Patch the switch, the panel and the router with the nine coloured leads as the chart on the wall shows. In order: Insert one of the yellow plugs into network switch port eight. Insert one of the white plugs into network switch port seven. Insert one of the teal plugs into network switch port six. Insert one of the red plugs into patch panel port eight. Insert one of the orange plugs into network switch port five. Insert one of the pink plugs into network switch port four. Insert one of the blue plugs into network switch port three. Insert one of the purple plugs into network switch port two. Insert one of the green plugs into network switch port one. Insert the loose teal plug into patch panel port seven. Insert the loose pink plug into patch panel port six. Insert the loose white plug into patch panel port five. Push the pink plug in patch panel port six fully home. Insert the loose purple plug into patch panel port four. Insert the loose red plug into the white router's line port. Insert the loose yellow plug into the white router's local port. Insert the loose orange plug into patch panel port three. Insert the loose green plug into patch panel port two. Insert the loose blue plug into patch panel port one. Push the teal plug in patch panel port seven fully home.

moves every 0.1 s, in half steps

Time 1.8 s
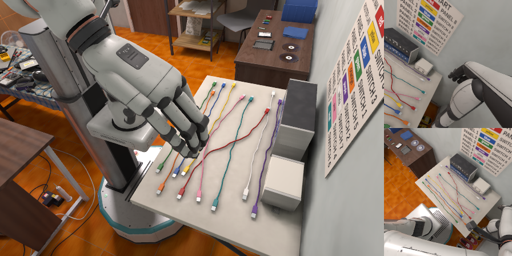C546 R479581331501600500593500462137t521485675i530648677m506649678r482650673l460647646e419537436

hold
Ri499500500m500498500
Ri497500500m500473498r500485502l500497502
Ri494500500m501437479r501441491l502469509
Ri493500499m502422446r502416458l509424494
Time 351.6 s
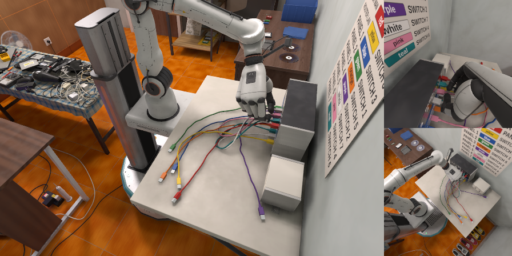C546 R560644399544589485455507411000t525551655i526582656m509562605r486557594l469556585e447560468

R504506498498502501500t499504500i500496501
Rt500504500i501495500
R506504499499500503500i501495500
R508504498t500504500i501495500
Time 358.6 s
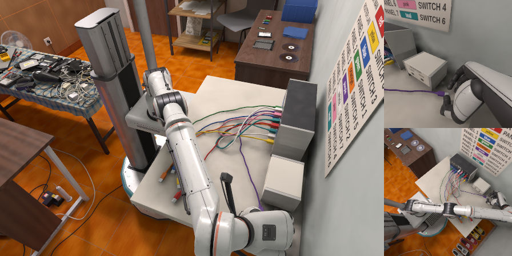C546 R541667317507588547599500485008t524546655i525587657m509562605r486558594l469556584e473620386

hold
hold
hold
hold
R499500507500494500500
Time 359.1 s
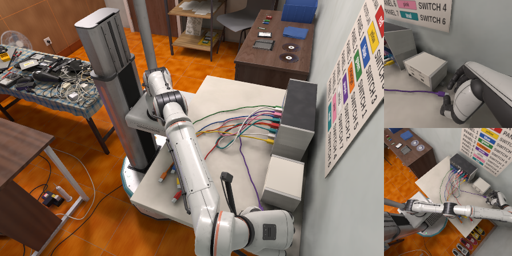C546 R541667318507588547599500485008t524546655i525587657m509562605r486558594l469556584e473619387

R501502511500490500500
R503504512500490500500
R502504514500490500500
R501504513500490500500
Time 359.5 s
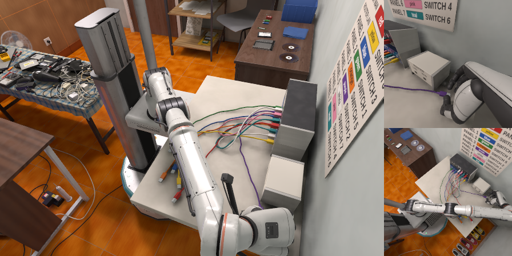C546 R541668320503588547600500493008t524546655i525587657m509562605r486558594l469556584e475625385

R501506513500492500500
R501506513500492500500
R501504513500492500500
R501508511500494500500
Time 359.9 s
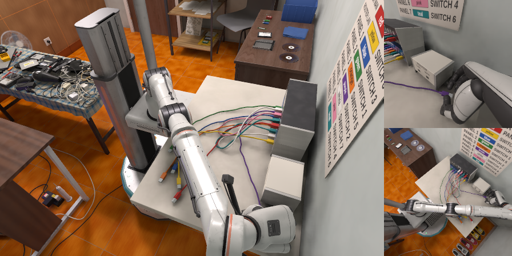C546 R542669321501589546600500499008t524546655i525587657m509562605r486558594l469556584e476631384

R499506512
R499504512500496500500
R501504511
R500510509500498500500
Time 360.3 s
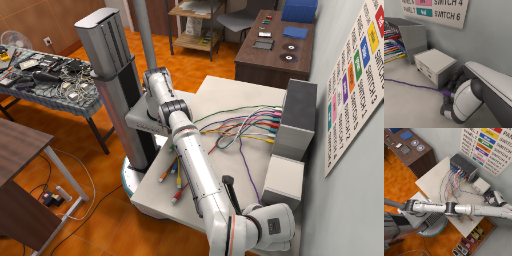C546 R542672323499588547600500502008t524546655i525587657m509562605r486558594l469556584e476626385

R499502507
hold
hold
Rt500507500i500495500
hold
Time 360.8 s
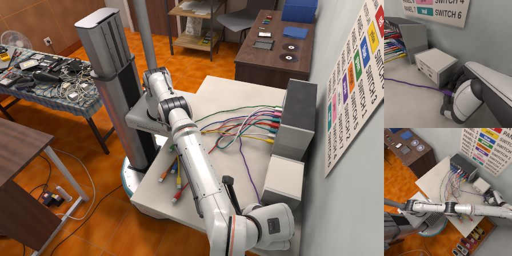C546 R542672324499588547600500502007t524547655i525587657m509562605r486558594l469556584e476625386

Ri500495500
Rt500499500i500499500
Rt501500498i501497498r500500499
Rt501504497i501493496m500500496r500500496l501500497
